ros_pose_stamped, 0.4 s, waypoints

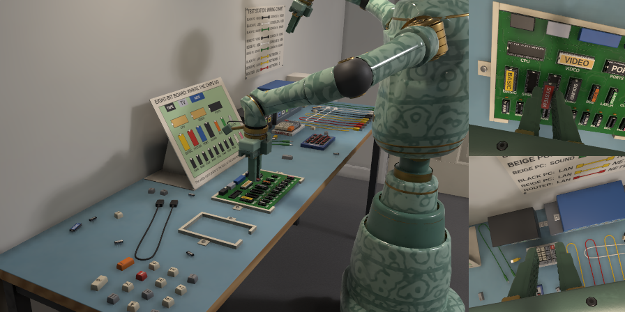R 487 -370 416, 40 -12 -91, -27 -96 1, 22. L 492 372 64, 1 -1 -100, -31 -95 1, 14. Base. Camera 275 1586 574, 21 -92 -34, -97 -22 0
right_pose: {position: {x: 0.4867, y: -0.3699, z: 0.4160}, orientation: {x: 0.968, y: -0.130, z: 0.213, w: 0.036}}
right_gripper: {position: 0.0220}
left_pose: {position: {x: 0.4922, y: 0.3718, z: 0.0640}, orientation: {x: 0.988, y: -0.155, z: 0.004, w: 0.004}}
left_gripper: {position: 0.0139}
base: {forward: 0.0000, left: 0.0000, turn_left: 0.000}

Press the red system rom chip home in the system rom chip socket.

right_pose: {position: {x: 0.4868, y: -0.3703, z: 0.4158}, orientation: {x: 0.968, y: -0.130, z: 0.213, w: 0.036}}
right_gripper: {position: 0.0214}
left_pose: {position: {x: 0.4953, y: 0.3943, z: 0.0387}, orientation: {x: 0.991, y: -0.137, z: 0.004, w: 0.001}}
left_gripper: {position: 0.0000}
base: {forward: 0.0000, left: -0.0001, turn_left: 0.000}
